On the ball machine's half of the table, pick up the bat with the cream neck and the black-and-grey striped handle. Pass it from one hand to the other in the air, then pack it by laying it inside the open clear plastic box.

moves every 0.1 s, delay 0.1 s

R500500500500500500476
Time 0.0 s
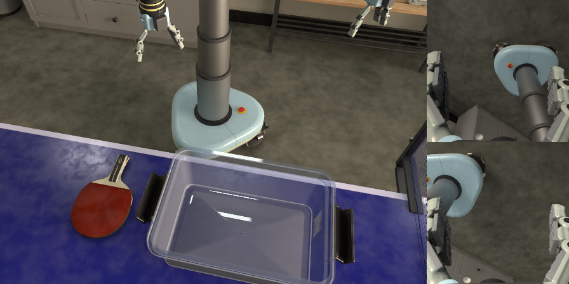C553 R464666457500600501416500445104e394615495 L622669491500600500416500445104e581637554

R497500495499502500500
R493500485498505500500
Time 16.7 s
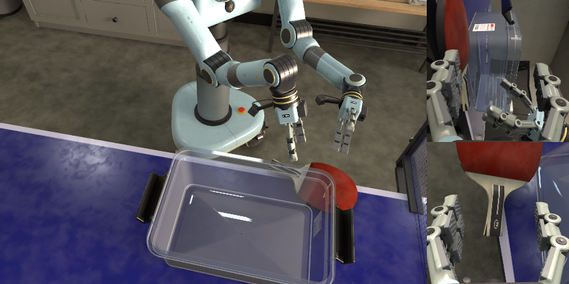C553 R560698395527587459471467410080e507694471 L595699402466500406500400500080e579700528

Re507514491 L500518500e499525499
Re507513491 L500516500e499525498
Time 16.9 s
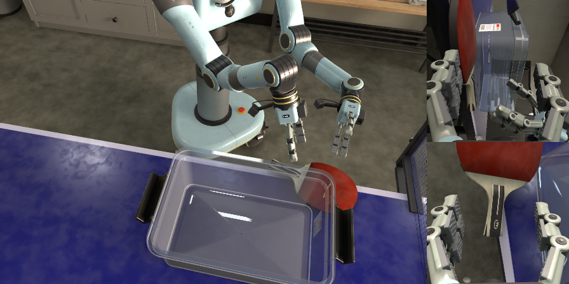C553 R560699394527587459471467410080e508697470 L595704402466500406500400500080e579706528

R500500501e507513491 L500514500e499525498
Re506511493 L499513500e499521499
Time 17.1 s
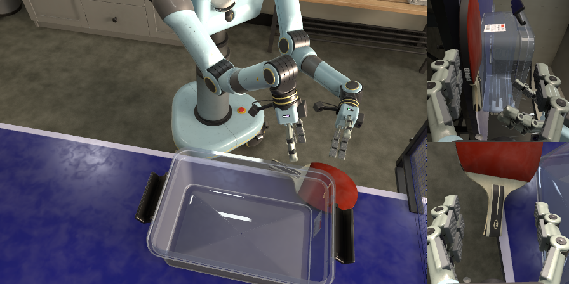C553 R560699394527587459471467410080e510700468 L595707402466500406500400500080e579711527

R500500500e505508494 L500511501e499516499
R500500500e504506495 L500509501e500512500
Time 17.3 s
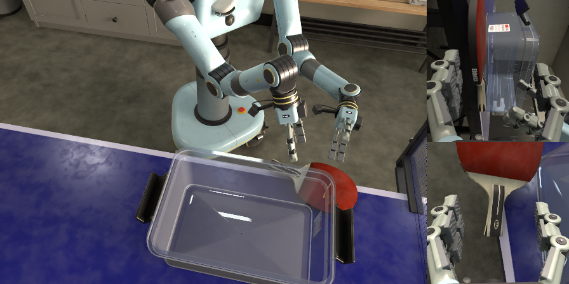C553 R560699395527587459471467410080e511702466 L595710402466500406500400500080e579716527

Re503505496 L500508501e500510500
L499507500e500508499
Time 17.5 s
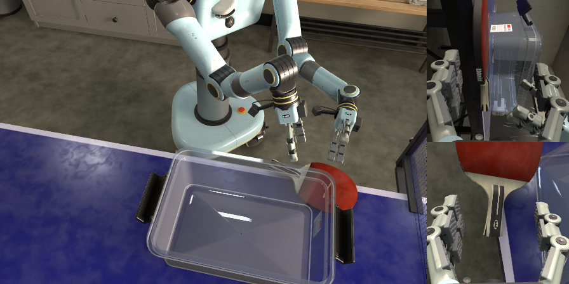C553 R560699394527587459471467410080e512703465 L595711402466500406500400500080e579718527

Le500505499
hold
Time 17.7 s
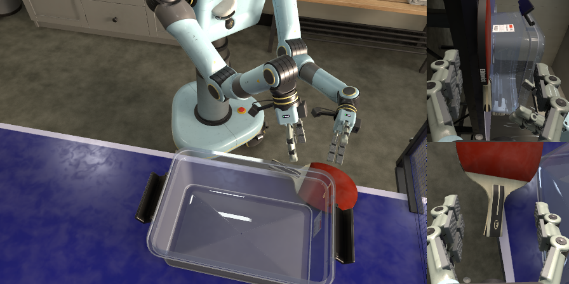C553 R560699394527587459471467410080e512704465 L595712402466500406500400500080e578720527

hold
hold
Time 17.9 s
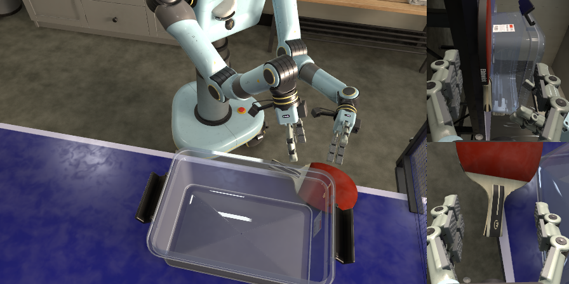C553 R560699394527587459471467410080e512704464 L595712402466500406500400500080e578720527

hold
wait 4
R500499500 L499501500500500500462
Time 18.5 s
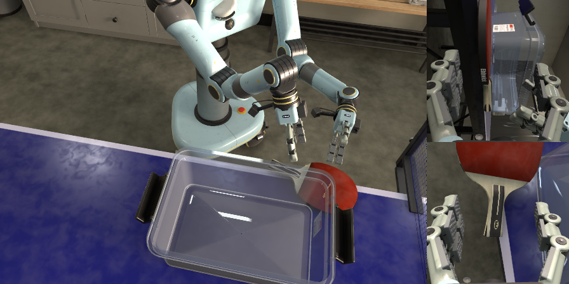C553 R561699394527587459471467410080e512704464 L595713402466500406500400500080e578720527

R504492499501502499500 L496506496500501500500
R508483497502506498500 L491510489
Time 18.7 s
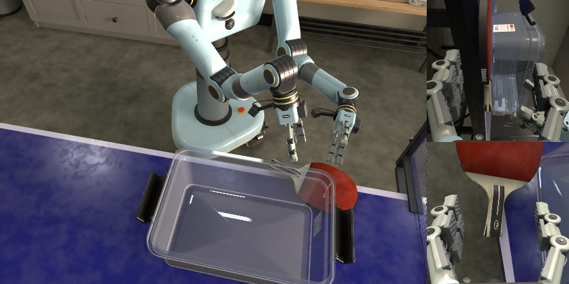C553 R561699394527587459470467410080e512704464 L595713402466500406500400500074e578720527

R515471493503510497500 L487512479500501500500
R519461489504513496500 L485510472500501499500
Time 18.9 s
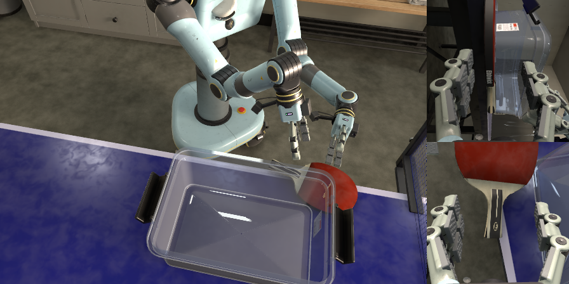C553 R563694393527587459465469411080e514701463 L593715399465500406500400500049e578719525

R522455485505515494500 L487506474500501499500
R522454482505516494500 L492502481500500500460
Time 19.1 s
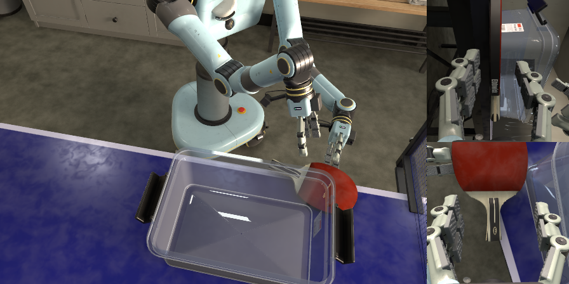C553 R567686391525588460456473414080e517694460 L590718393464500407500400500042e579715521

R522455479505516494500 L496500490500500500460
R520458478504515494500 L499500496500500500460
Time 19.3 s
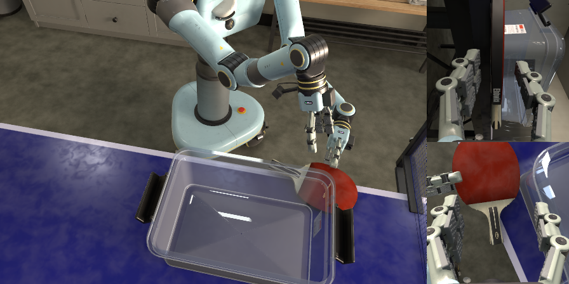C553 R572677387524589460445478419080e520682456 L588718390464500407500400501038e579711518

R515468482503512495500 L500500500
R510477487503511495500
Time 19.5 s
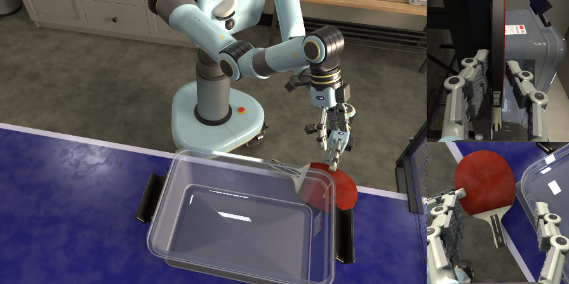C553 R576669382523589460437483425080e521669453 L588718389464499407500400501015e580710517

R505488493505519491500
R502495497507530486500
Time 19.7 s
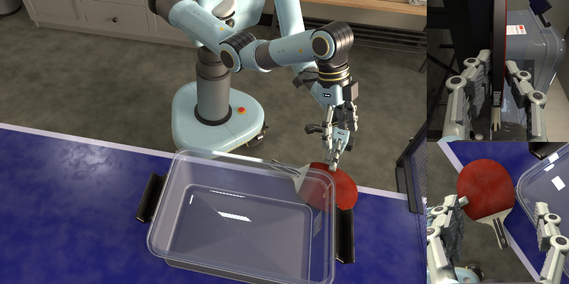C553 R578665380522589461430486430080e521660452 L588718389464499407501400500014e580710517

R500500499510540481500
R500500500512546478500 L500499501
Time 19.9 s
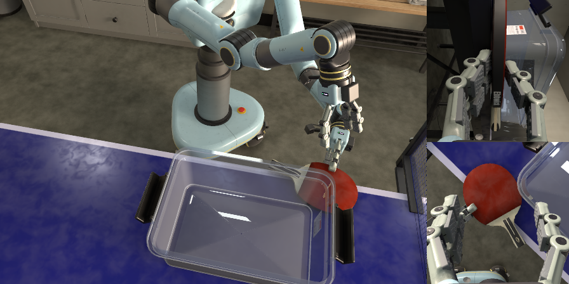C553 R578665380522589460414498448080e521658451 L588718389464499407501400500014e580710517

R500500500513550477500 L500494503
R500500501513551477500 L501487507
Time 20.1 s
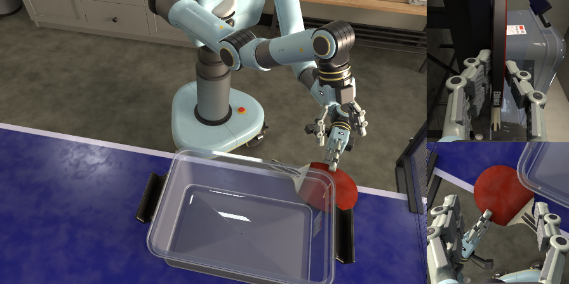C553 R578665380523589461403516480080e521658451 L588718389464500407501400500014e580710517

R500499501513552477500 L502477514498500500500
R499499501513552476500 L503469520497500502500
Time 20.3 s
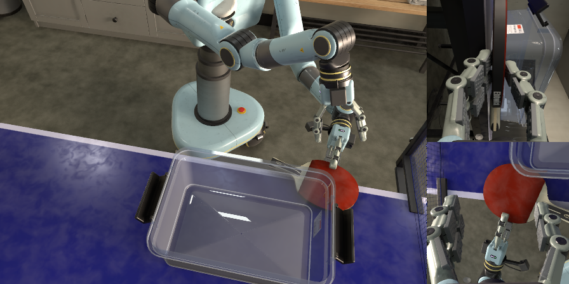C553 R578665380522589460407531518080e521658451 L588715391464500407500400500014e579712518

R500499501514551476500 L505464524495500504500
R500500501514551476500 L506461526493500505500
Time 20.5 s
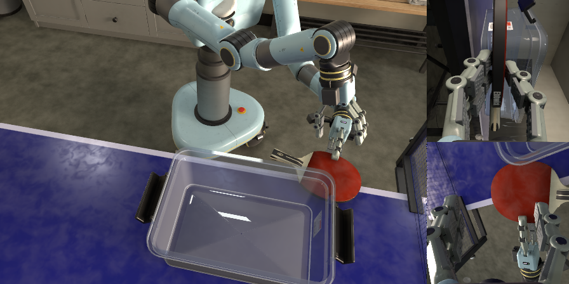C553 R578665380522589460426542552080e521659451 L589709395465498406501400501014e577715521

R500499500513551477500 L506460526492500505500
R499499500513550477500 L506459522492500505500
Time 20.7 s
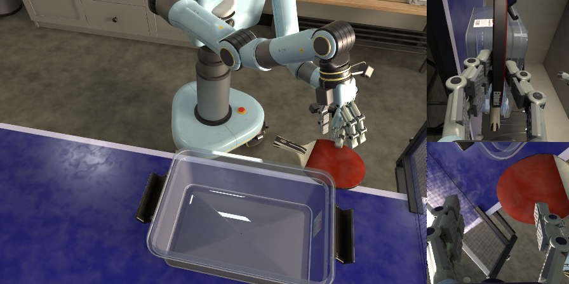C553 R578665380523589461457545578080e521658451 L591701401465493407504400506014e576718524

R499499501512546479500 L507460506492500505500
R499500501511541481500 L507463487492500506500
